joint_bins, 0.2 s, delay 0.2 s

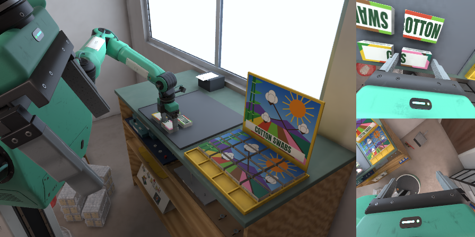R joints -1 122 46 114 -47 87 -151, 408 -297 520, 35 19 -92, 30 -95 -8, 110. L joints 75 104 -98 130 -103 70 -111, 312 498 31, 1 0 -100, 66 -76 0, 90. Torso joints 612. Base. Camera 537 -505 673, -15 84 -51, 99 15 -5

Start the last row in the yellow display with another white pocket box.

128 128 128 128 128 128 128 255 128 128 128 128 129 127 127 195 128 128 128 128
